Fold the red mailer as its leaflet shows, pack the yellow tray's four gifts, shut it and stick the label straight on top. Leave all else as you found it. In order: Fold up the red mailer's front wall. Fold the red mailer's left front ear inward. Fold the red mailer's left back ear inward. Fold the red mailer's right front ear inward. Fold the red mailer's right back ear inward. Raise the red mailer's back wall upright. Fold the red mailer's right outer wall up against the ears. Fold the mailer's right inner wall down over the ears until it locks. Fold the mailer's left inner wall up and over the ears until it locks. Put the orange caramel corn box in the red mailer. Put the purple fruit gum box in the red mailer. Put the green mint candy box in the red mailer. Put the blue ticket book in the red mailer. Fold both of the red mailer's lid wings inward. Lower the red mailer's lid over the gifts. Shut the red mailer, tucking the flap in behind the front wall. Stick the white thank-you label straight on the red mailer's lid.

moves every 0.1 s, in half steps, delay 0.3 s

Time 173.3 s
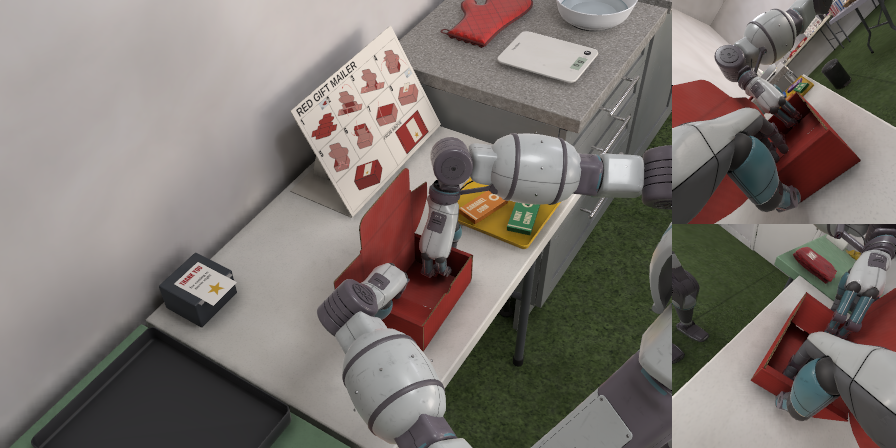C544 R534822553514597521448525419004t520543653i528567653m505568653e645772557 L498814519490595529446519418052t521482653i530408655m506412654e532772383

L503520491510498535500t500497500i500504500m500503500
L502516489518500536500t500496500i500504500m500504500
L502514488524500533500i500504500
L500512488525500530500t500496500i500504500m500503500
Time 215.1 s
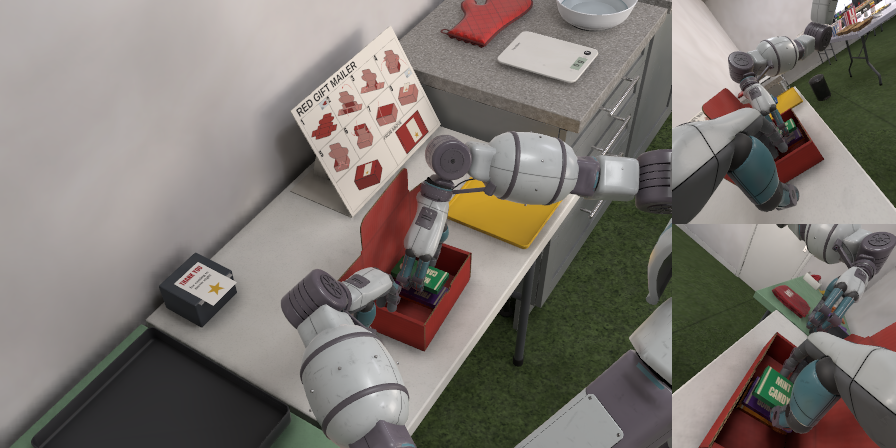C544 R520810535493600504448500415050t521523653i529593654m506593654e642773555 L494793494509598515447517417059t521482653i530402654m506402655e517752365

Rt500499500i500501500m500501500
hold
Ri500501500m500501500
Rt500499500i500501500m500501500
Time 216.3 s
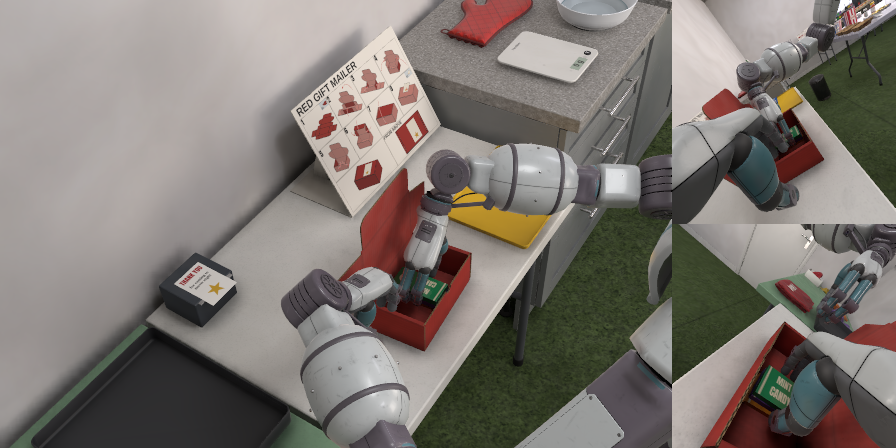C544 R520818535493600505448500415063t521516653i530600655m506600655e643774553 L494793494509598515447517417059t521482653i530402654m506402655e517752365

R521410519500508500500e510486523
R537436541500520500500
R548464559498532498500
R559486575498538498500
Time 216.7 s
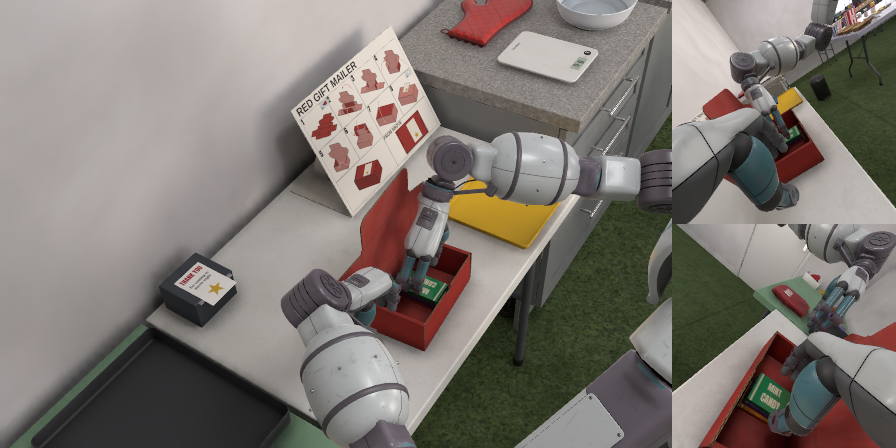C544 R521806536493600505448500415063t521516653i530600655m506600655e643772556 L494793494509598515447517417059t521482653i530402654m506402655e517752365

R564492581500540500500
R566498582500540500500
R566498582500540500500t500499500i500501500m500502500e585498502
R564498583500540500500t500497500i500503500m500503500
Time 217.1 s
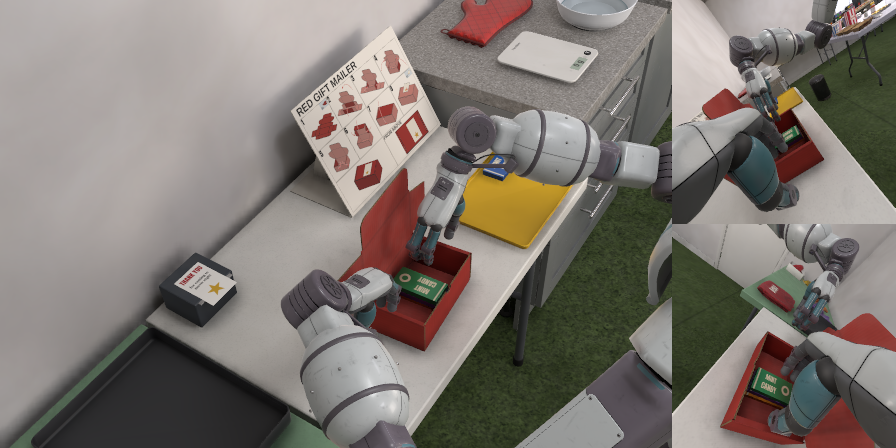C544 R530797546494600506432500426063t521516653i530600655m506600655e654771560 L494793494509598515448518417059t521482653i530402654m506402655e517752365

R562500583500540500500
R559502586502540500500
R555508586502542498500
R547514590500540498500e549498490
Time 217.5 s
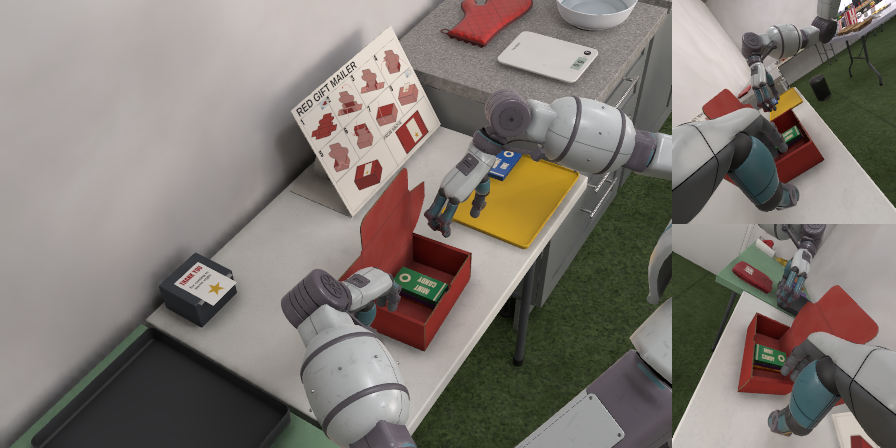C544 R543796563495600507415500448066t521515653i530601655m506601655e672771561 L494793494509598515448518417059t521482653i530402654m506402655e517752365

R542518592500540500500e538502486
R538522593502540500500e532504487
R536522593502540500500e525502490
R536524595502540500500e518504489
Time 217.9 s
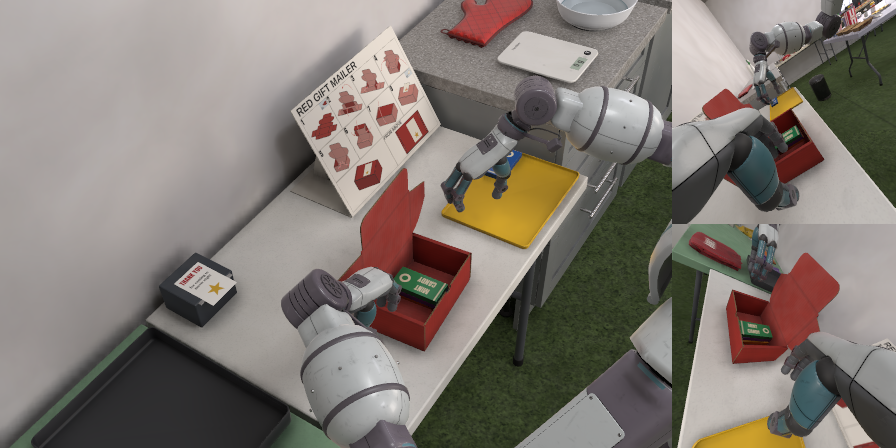C544 R554797580498600508403500474069t521513653i530603655m506602655e684769560 L494793494509598515448518417059t521482653i530402654m506402655e517752365

R534522598502540500500
R536526595502540498500
R534524596502540500500
R534522596502542500500
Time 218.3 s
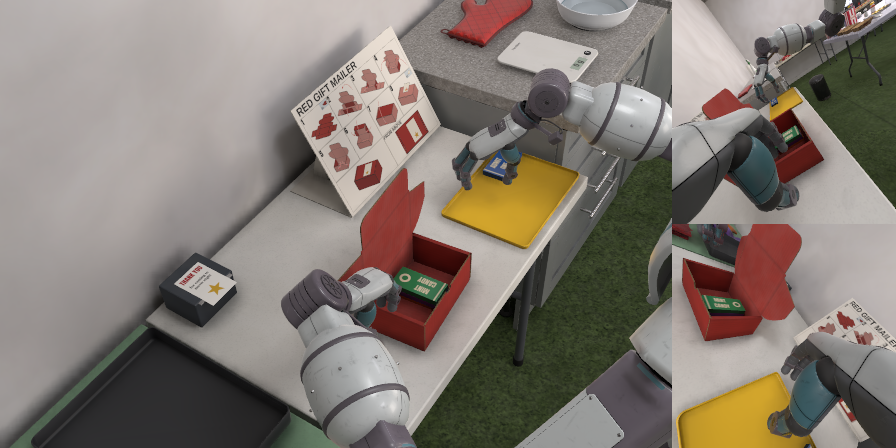C544 R562801599500600508400500502069t521513653i530603655m506602655e690770558 L494793494509598515447517417059t521482653i530402654m506402655e517752365

R534524594502540500500
R533522592502538500500e485510492
R530522584502536500500
R526518571502530498500
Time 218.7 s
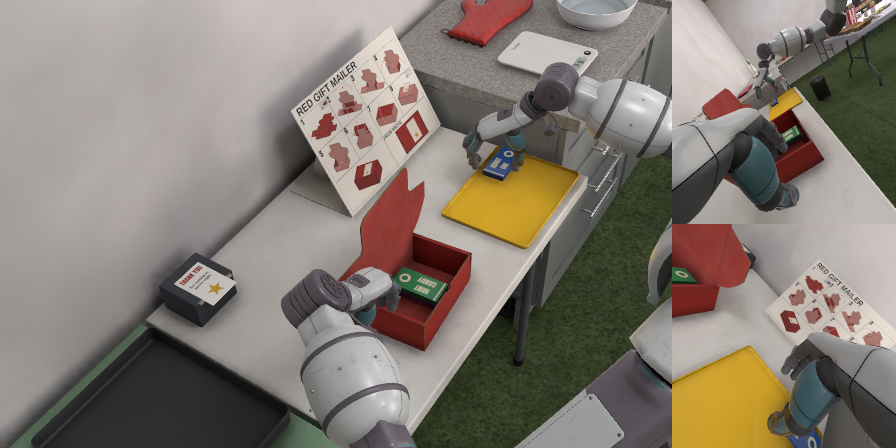C544 R569806618502600507404500529069t521513653i530603655m506602655e691770556 L494793494509598515447517417059t521482653i530402654m506402655e517752365

R519514554502524498500
R509508531502514500500
hold
hold
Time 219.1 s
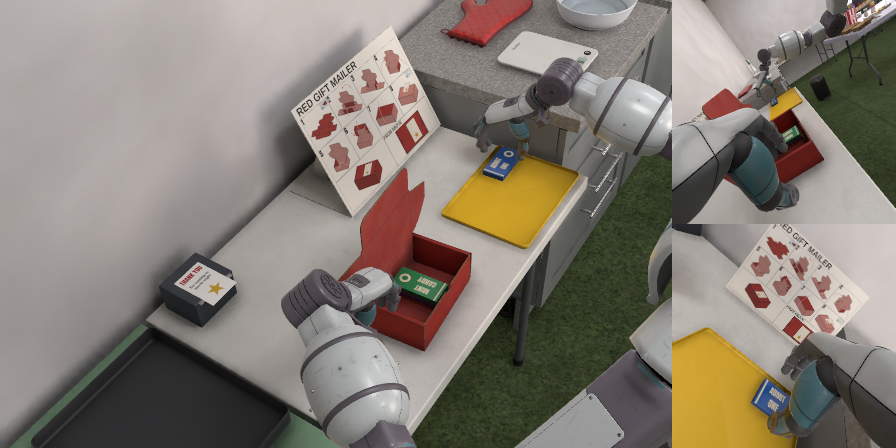C544 R577810637505600506416501554069t521513653i530603655m506602655e687772556 L494793494509598515447517417059t521482653i530402654m506402655e517752365

hold
R500500500
hold
hold
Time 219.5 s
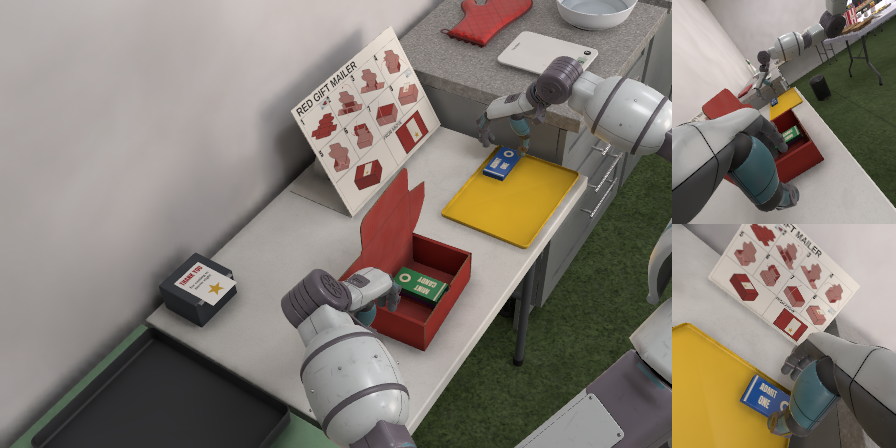C544 R577811639505600507418500557069t521513653i530603655m506602655e687772556 L494793494509598515447517417059t521482653i530402654m506402655e517752365

hold
R500498502
hold
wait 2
R498522500500498500500t500502500i500498500m500498500
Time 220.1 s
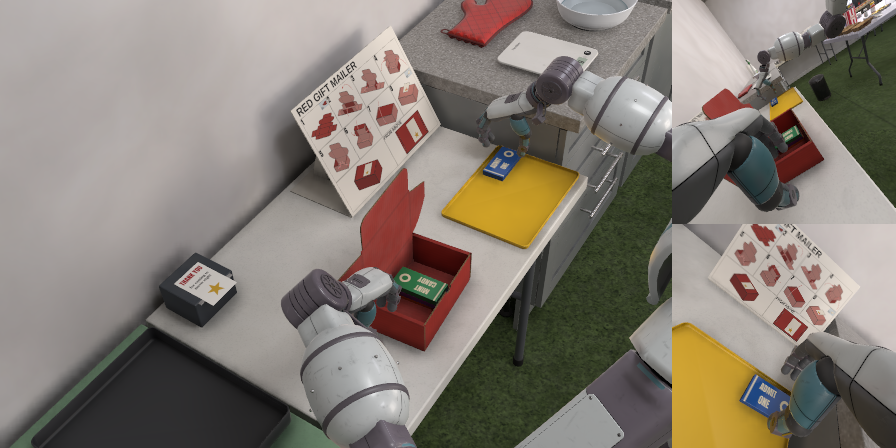C544 R577810640505600507418500557069t521513653i530603655m506602655e687772556 L494793494509598515447517417059t521482653i530402654m506402655e517752365

R496544501t500504500m500499500
R496554501500498500500t501508500i500496500m500498500
R496546501t500501500i500499500m500499500
R498536500t500498500
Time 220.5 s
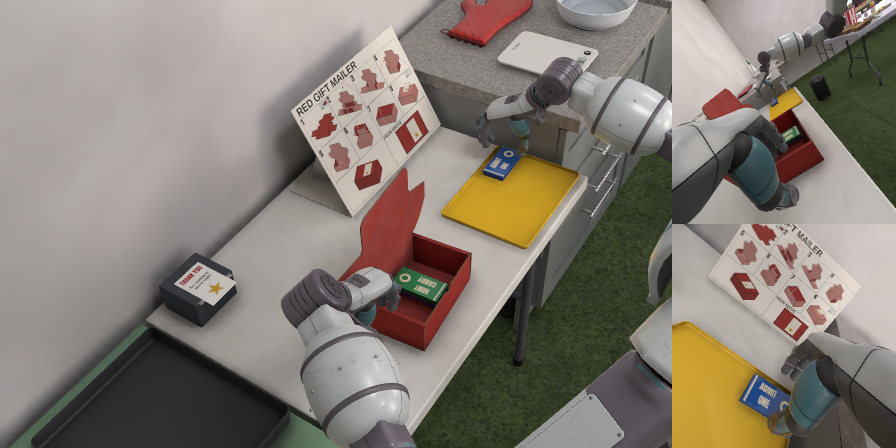C544 R577815640505600507417500556066t521515653i530601655m506601655e686772555 L494793494509598515447517417059t521482653i530402654m506402655e517752365

R502530498
R513516494
R522512486
R520516489
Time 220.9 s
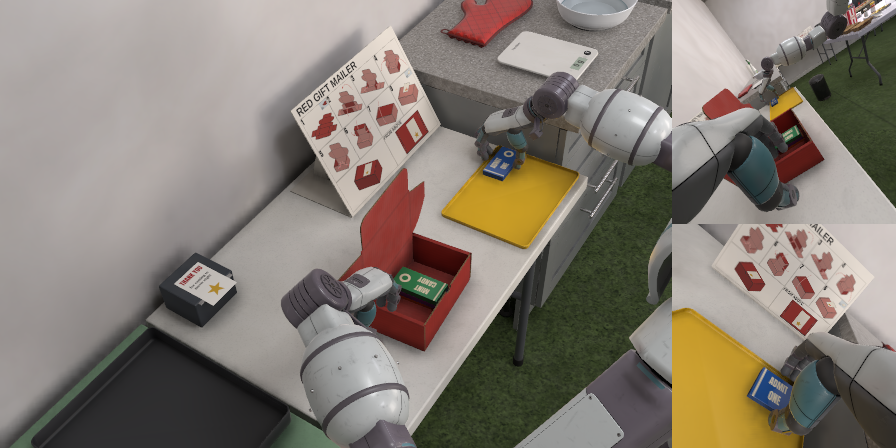C544 R577822640505600507417500556063t521517653i529600655m506601655e685774554 L494793494509598515447517417059t521482653i530402654m506402655e517752365

R509522494t500502500i500499500m500498500
R504522497t500505500i500499500m500495500
Rt500509500m500492500
Rt500510500i501500501m500494500
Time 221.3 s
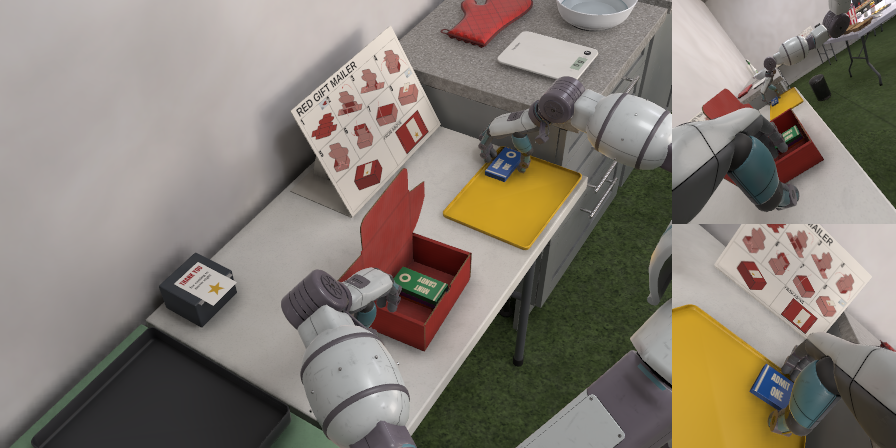C544 R579823638503600508417498556066t521516653i529604654m506600655e688774552 L494793494509598515448518417059t521482653i530402654m506402655e517752365

Rt500503500m500495500
Rt500499500i501497501m500499500
Rt500504499i500494500m500498499
Rt501510498i500491500m500497499
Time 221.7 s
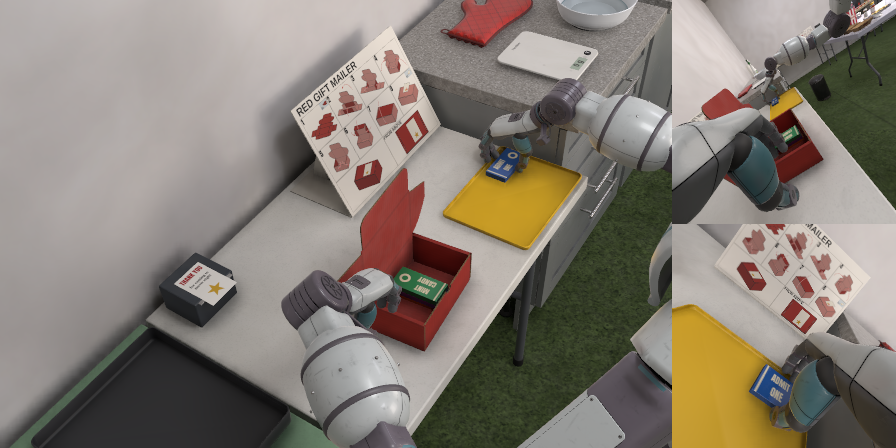C544 R579823638502600509417497556056t522523653i529605654m506595655e689775551 L494793494509598515448518417059t521482653i530402654m506402655e517752365

R502516500
R504500499t500509499i501490500m500494499
R504482497m501493498
R502460500m501491498
R500444500t499509499m501491499
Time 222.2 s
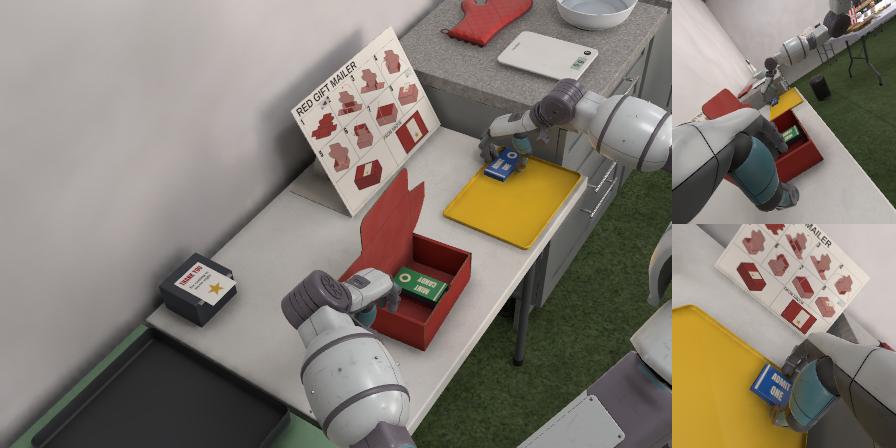C544 R579823638502600509417497556054t523525653i529604654m505595655e689775551 L494793494509598515448518417059t521482653i530402654m506402655e517752365

R500458500t499509499i500496500m500494500
Ri500496500m500493499
Rt499509499i500496500m500491498
Rt500509498i500496499m500489497
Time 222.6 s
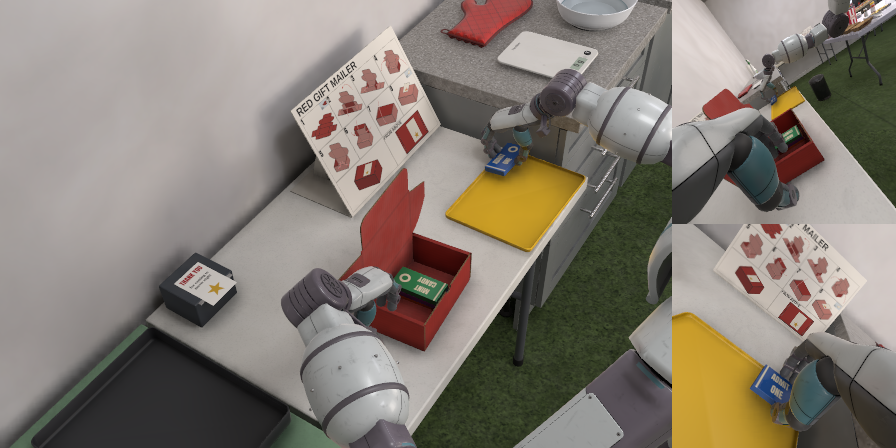C544 R580816638504600508417499556045t522528653i530595654m506592655e690773553 L494793494509598515447517417059t521482653i530402654m506402655e517752365

Rt500510498
R500502490
R501508471
R500514453
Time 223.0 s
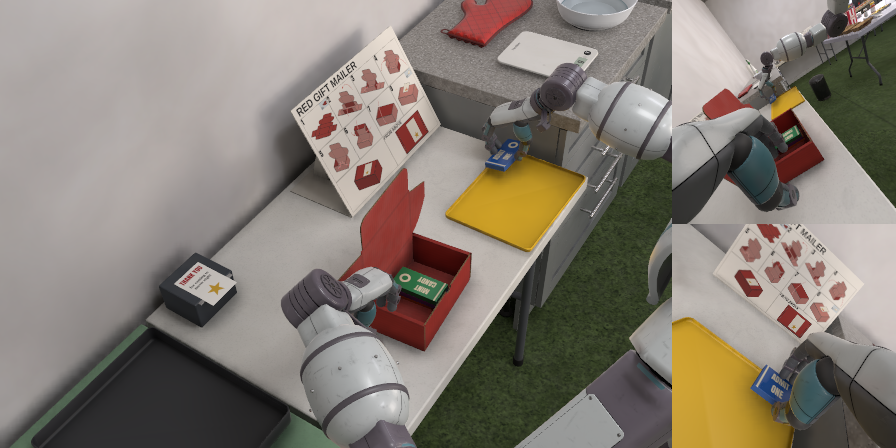C544 R580814638505600507417500556042t522529653i530592654m505592656e689772554 L494793494509598515447517417059t521482653i530402654m506402655e517752365

R501518443e512520464
R499518447e509520466
R501526457e507516470
R502528473500500498500e505510479
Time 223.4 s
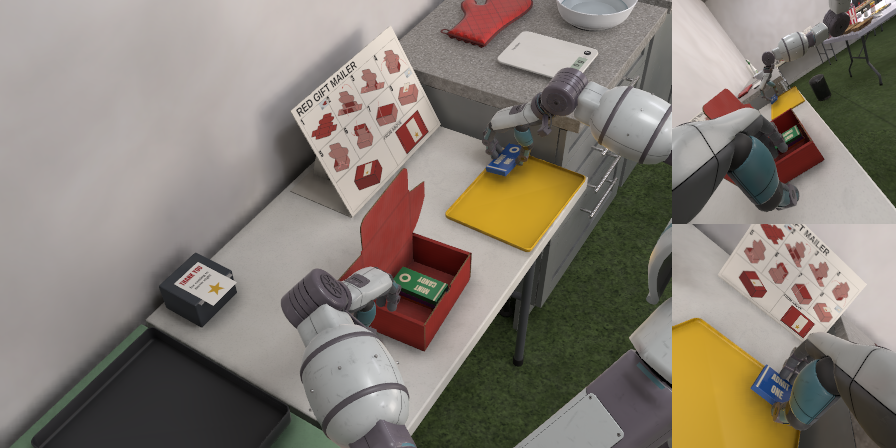C544 R580816633505600507417500556042t522529653i530592654m505592656e691774551 L494793494509598515447517417059t521482653i530402654m506402655e517752365

R499526484
R498520490t500505499i500498500m501495499
Rt500501500i500500501m500501500
R501514496t501500500i500501500
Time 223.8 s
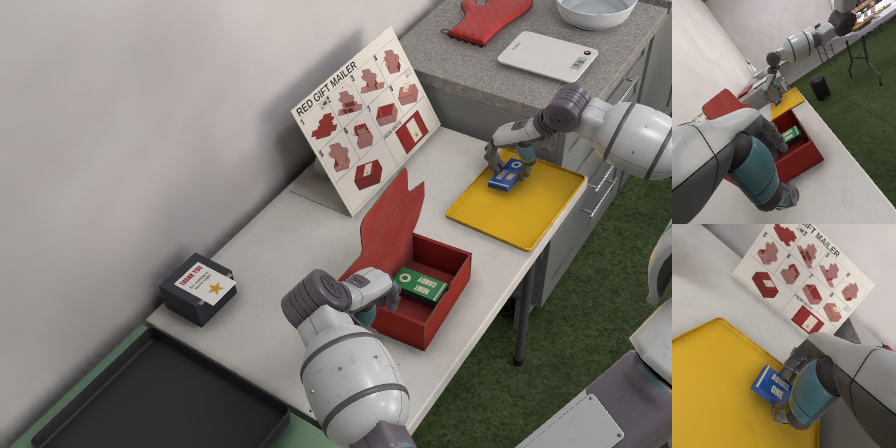C544 R580820625505600507417500556042t522529653i530592654m505592656e693777545 L494793494509598515447517417059t521482653i530402654m506402655e517752365

Rt500499500i500501500m500501500
Ri500502500m500502500
R500512498t500499500i500503500
Rt500495500i501507501m500507501
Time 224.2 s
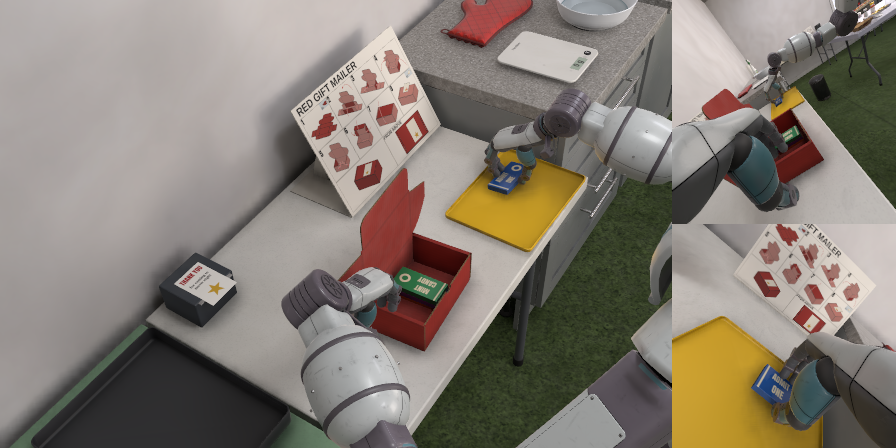C544 R580821624504600508417499556044t521528653i529592654m505593655e693778544 L494793494509598515447517417059t521482653i530402654m506402655e517752365

Rt500489500i501513501m501510500
Rt500488500i501517501m501513499
Ri501515500
Ri501509500m500501499
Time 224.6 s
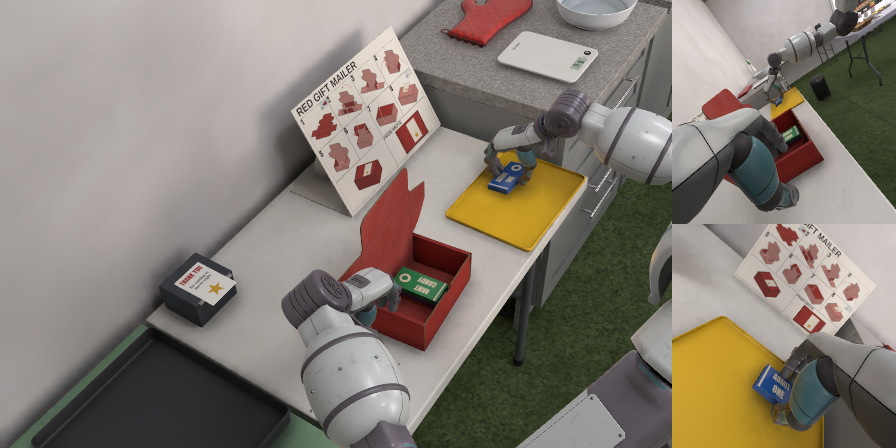C544 R579821624504600508417499556048t521526653i529594653m505595655e693778544 L494793494509598515447517417059t521482653i530402654m506402655e517752365

Rt500498500i501500500m500497500
R496502501500504500500i500494500m500496500
R487508504500512500500i499492500
R485512505500514500500i499494500
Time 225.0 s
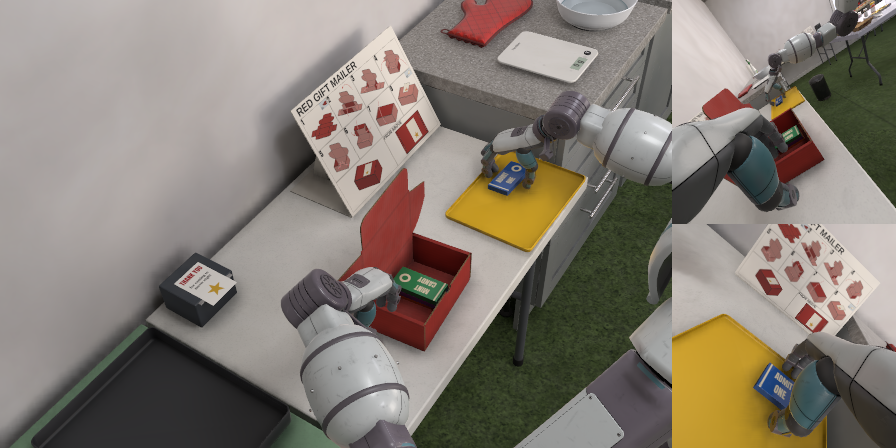C544 R579823623505600507417500556075t521514653i530613654m506607654e693778544 L494793494509598515447517417059t521482653i530402654m506402655e517752365

R490514502500510500500i500495500
R498514500
hold
Rt501503500i500496500m500497500
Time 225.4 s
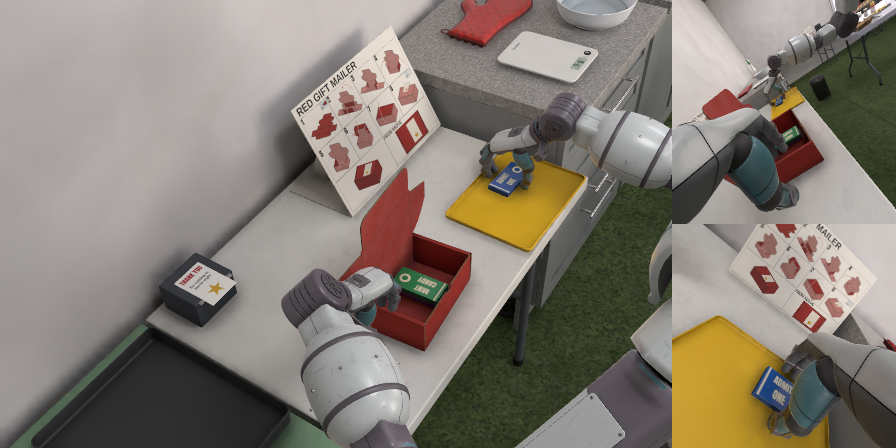C544 R577824624505600507421500561071t521513653i530605654m506603654e689779543 L494793494509598515447517417059t521482653i530402654m506402655e517752365

Rt501507500i500492500m500493500
Rt501510500i500489500m500490500
Rt501512500i500487500m500489500
Rt501511500i500489500m500495500
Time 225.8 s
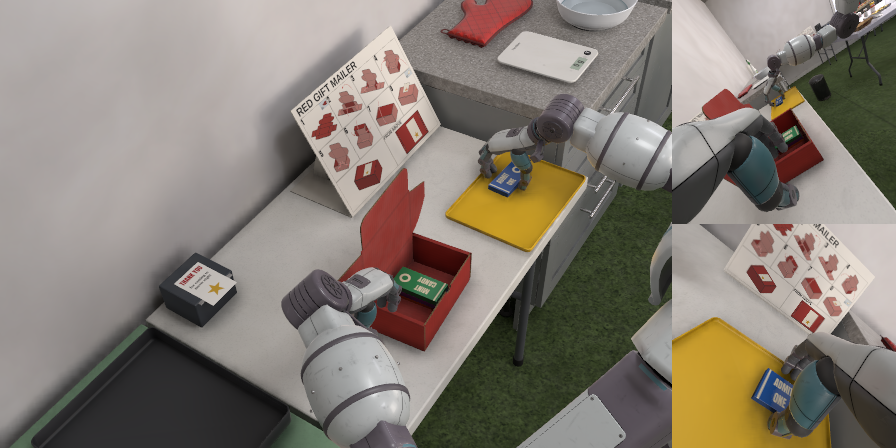C544 R577824624505600507422499562069t521513653i530603654m506602654e688780542 L494793494509598515448517417059t521482653i530402654m506402655e517752365

Rt500509500i500496500m500496500
Rt500498500i500496500m500501500
Rt501503500i500498500m500498500
Rt501507499i500495500m500497499
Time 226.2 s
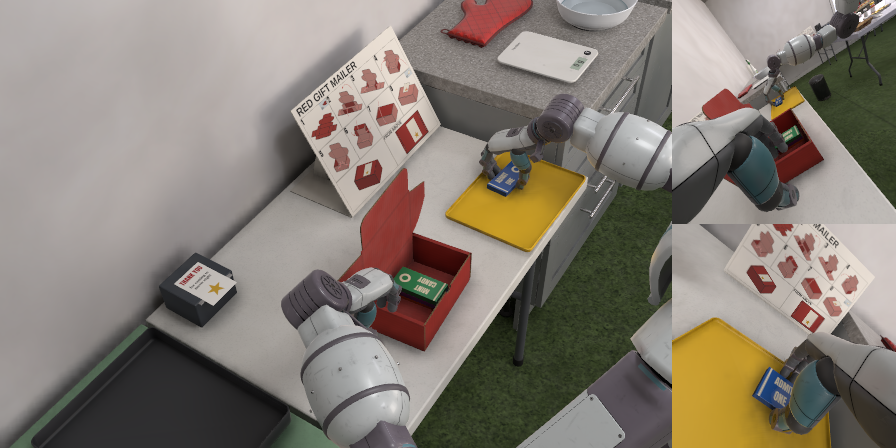C544 R577824624505600507422499562053t521519653i530593654m506592655e688780542 L494793494509598515447518417059t521482653i530402654m506402655e517752365

Rt501512498i500494499m500495498
R504506499m500496499
R504488499t501512499i500492499m500494499
R502466500
R500444500
R500448500
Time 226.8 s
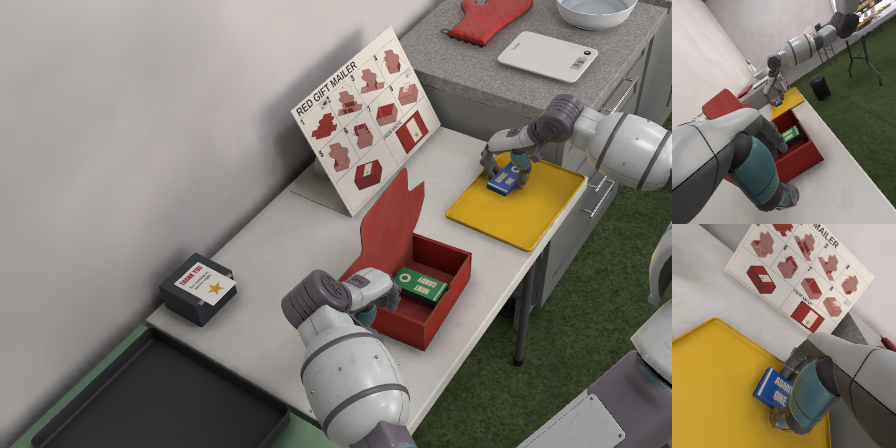C544 R577824624505600507422499562051t521521653i530593654m506591654e688780542 L494793494509598515448517417059t521482653i530402654m506402655e517752365

R502474498
hold
hold
hold
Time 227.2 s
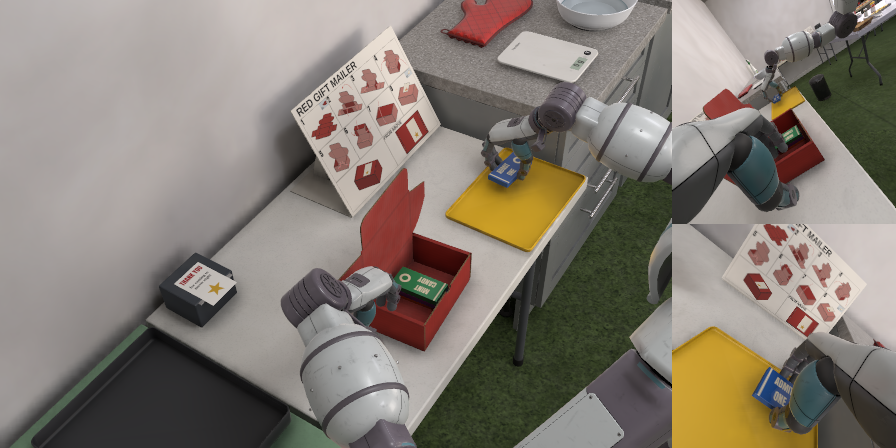C544 R577815624505600507422500562050t521520653i530591654m505590654e689778544 L494793494509598515447517417059t521482653i530402654m506402655e517752365

R488490474500486500500
R475480445500472500500
R466472429500462500500
R465472425500460500500
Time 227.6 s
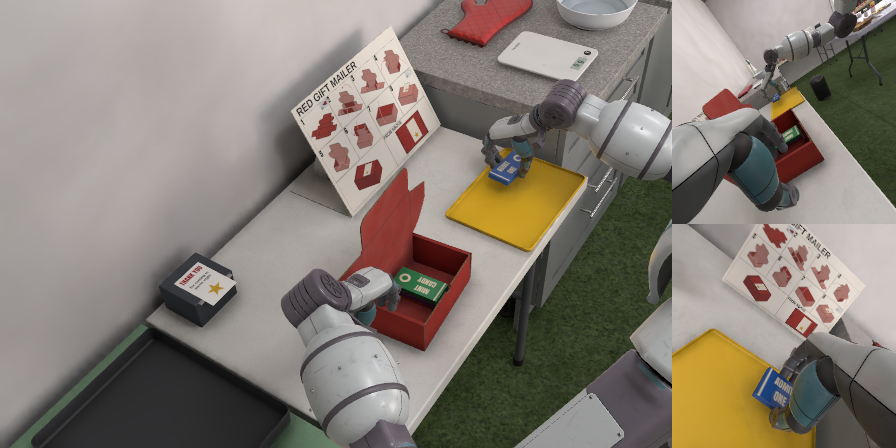C544 R577814624505600507422500562050t521520653i530591654m505590654e689778545 L494793494509598515447517417059t521482653i530402654m506402655e517752365

R463472423500458500500
R463472423498460500500
R463470423498460500500e493490521
R463470421498460500500e487492520
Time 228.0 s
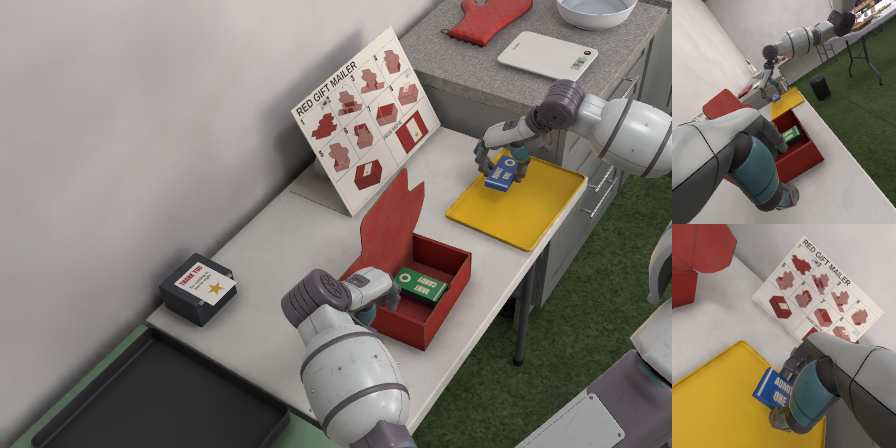C544 R571810612504600508410500543050t521520653i530591654m505590654e692776547 L494793494509598515447517417059t521482653i530402654m506402655e517752365

R463472423498458500500
R461470423498458500500
R461470423498460500500t500513498
R461472423498460500500
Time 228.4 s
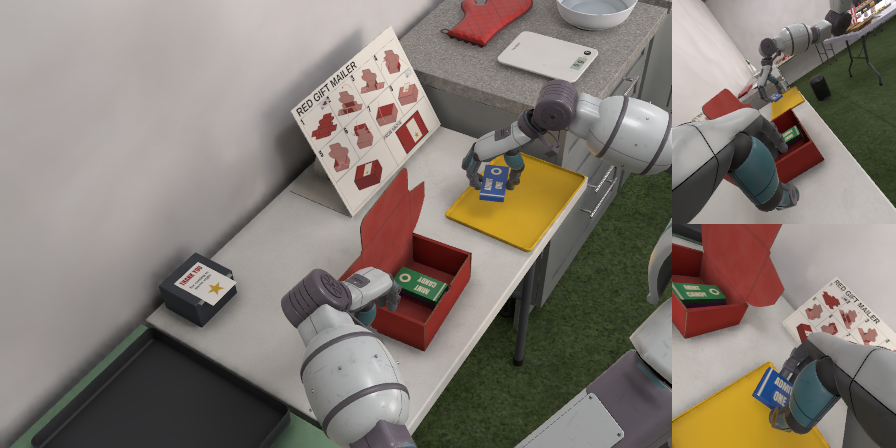C544 R564804596502600509401500517050t521520653i530591654m505590654e691774551 L494793494509598515447517417059t521482653i530402654m506402655e517753365

R459476424498460500500
R457482424498458500500e454498514
R453492425498458500500
R448498428498460500500
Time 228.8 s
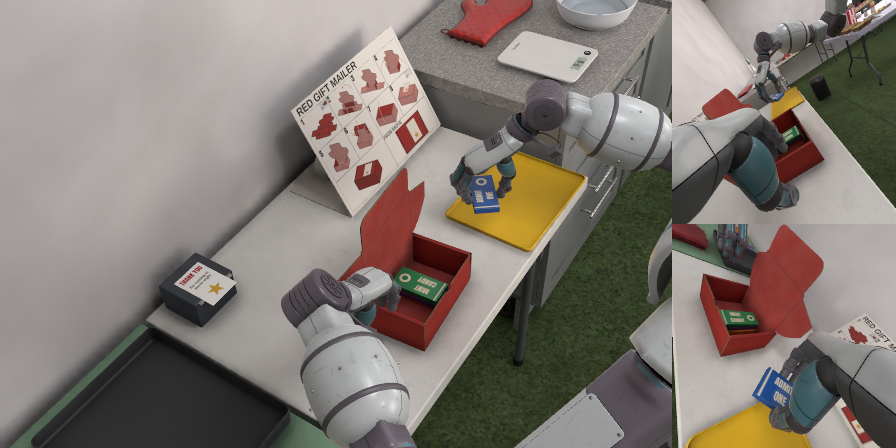C544 R555798579499600509401500486050t521521653i530591654m505591655e685771558 L494793494509598515447517417059t521482653i530402654m506402655e517752365

R446502428498460500500
R446502428498460500500
R446504428500460500500
R446504428500460500500
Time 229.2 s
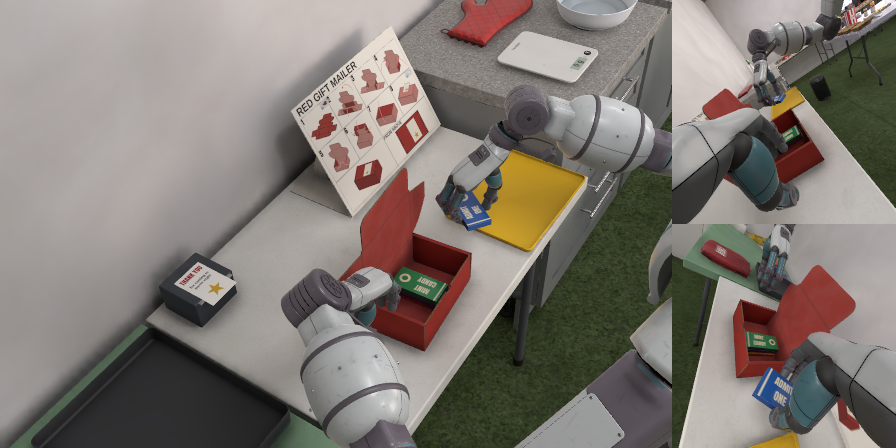C544 R547796566497600508408500462050t521521653i530591654m505591655e677771559 L494793494509598515447517417059t521482653i530402654m506402655e517752365

R446504428498460500500
R448504430498460500500e421504489
R450508431498460500500
R453514439500462500500
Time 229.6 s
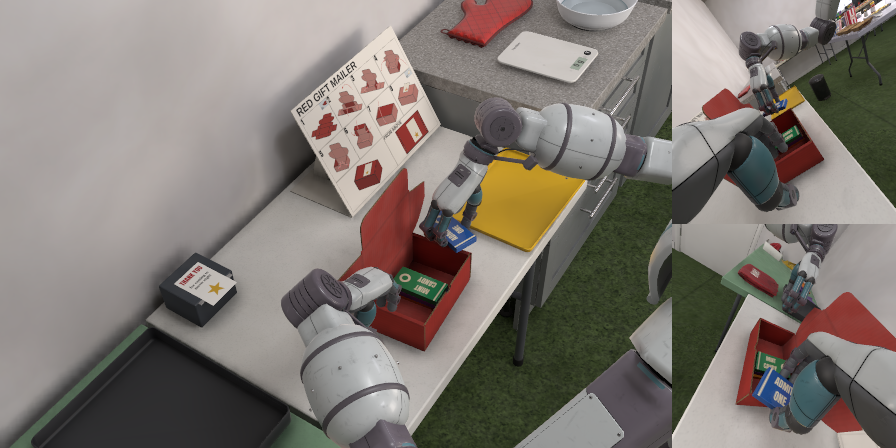C544 R535797552495600507422501438050t521521653i530591654m505591655e663771560 L494793494509598515447517417059t521482653i530402654m506402655e517752365

R462532454500472500500
R473550470500484500500
R488560486
R493554497
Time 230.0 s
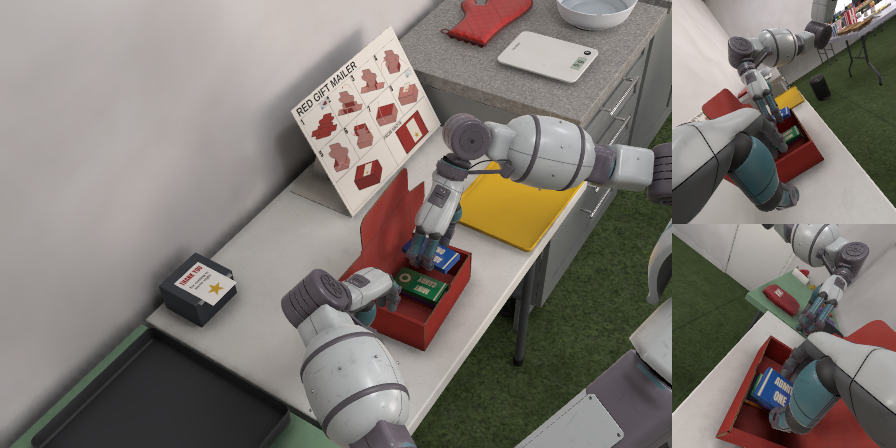C544 R524799537493600505444500417050t521521653i530591654m505591655e645771558 L494793494509598515447517417059t521482653i530402654m506402655e517752365

R498546500
R498538500t500509499i500495499m501496499
R500520500t500503500i500498500m500499500
Rt500499500i500501500m500501500
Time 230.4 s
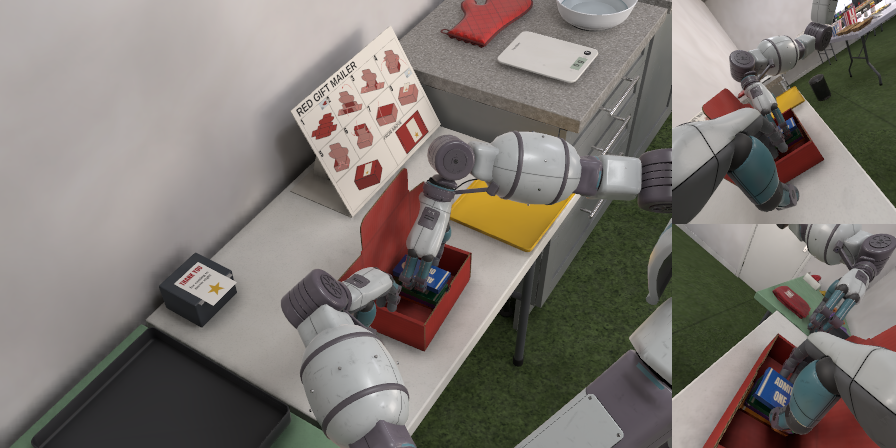C544 R521809535493600505448500415050t521521653i530591654m505591655e644773555 L494793494509598515447517417059t521482653i530402654m506402655e517752365

R500502502
Ri500501500m500501500
Rt500499500i500501500m500501500
R500500500t500497500i500503500m500503500
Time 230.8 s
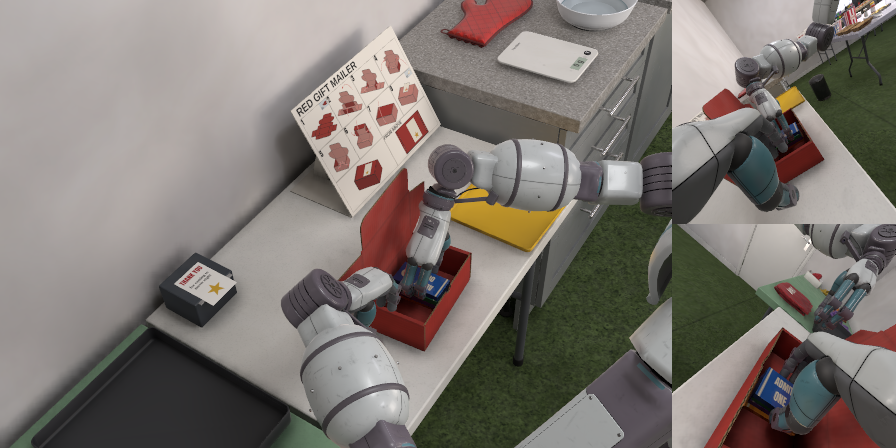C544 R521814534493600505448500415053t521519653i530592655m506592655e644774554 L494793494509598515448517417059t521482653i530402654m506402655e517752365

Rt500494500i500507500m500508500
Rt500497500i500506500m500507500
Rt501500500i500503500
R500496500t500502500m500501500
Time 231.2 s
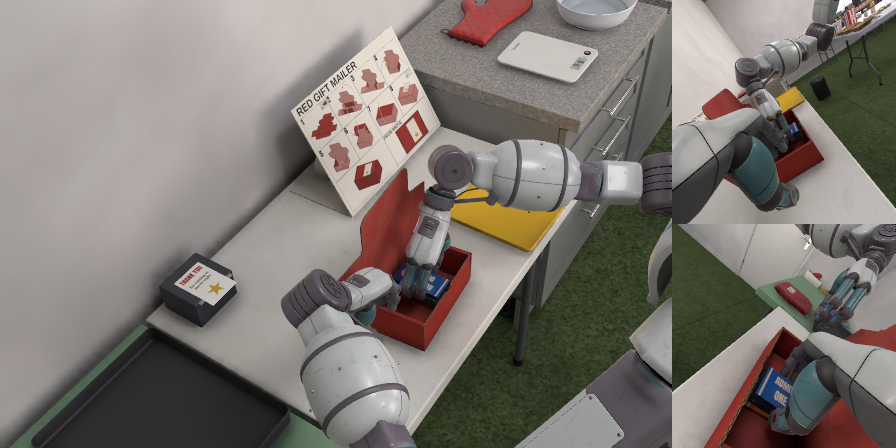C544 R521814535493600505448500415057t521517653i530595655m506594655e644774554 L494793494509598515447517417059t521482653i530402654m506402655e517752365

R502474500
R504446499 L500498500500502500500
R507420507500498502500 L507480505503512504500
R515412520498494502500 L511460508506524509500
